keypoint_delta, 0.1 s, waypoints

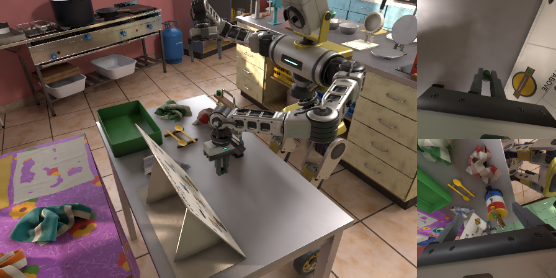R -25 449 1295, 9 91 -41, 98 0 22, 110. L 22 682 825, 0 100 0, -89 0 -45, 17. Base. Camera 757, -2 56 83, 100 4 0

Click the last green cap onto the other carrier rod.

R500500500 L503480507516499509486499495 B499500500
